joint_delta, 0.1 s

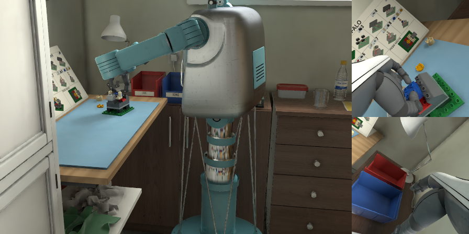R joints -9 59 65 131 81 -108 13, 300 -468 284, 0 0 -100, 100 0 0, 96, tips 15 -12 123, 21 106 124, 4 106 125. L joints 71 37 -84 124 31 -92 87, 451 120 90, 2 1 -100, -100 -7 -2, 11, tips 18 -29 107, 18 -64 108, 6 -45 63. Torso joints 334. Base. Camera -590 1696 557, 41 -86 -29, -90 -43 0

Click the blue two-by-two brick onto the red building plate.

L495500497497493505501489t500496498i501504498m500500500 B500500500
